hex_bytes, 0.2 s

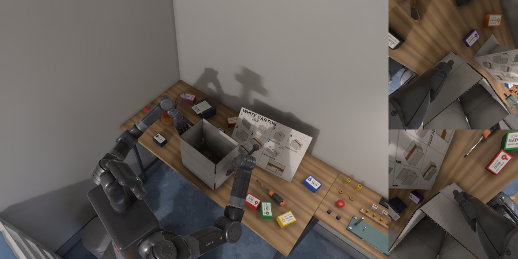R 119 1247 805, -64 32 70, 34 93 -12, 29, tips 56 104 74, 27 143 97, 4 153 102, -17 140 103, -40 123 85. L -42 1225 960, 72 25 -64, 8 -95 -29, 30, tips 56 -104 74, 27 -143 96, 5 -153 102, -17 -144 97, -40 -123 85. Base. Camera 2273, -3 78 62, 100 3 0

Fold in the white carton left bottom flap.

79275B7C98528147FBB268008008008008008008008008008018127EF8008008007B59A76F16A77E780FB0880D7FD7FB800800800800800800800800800800800800800800800
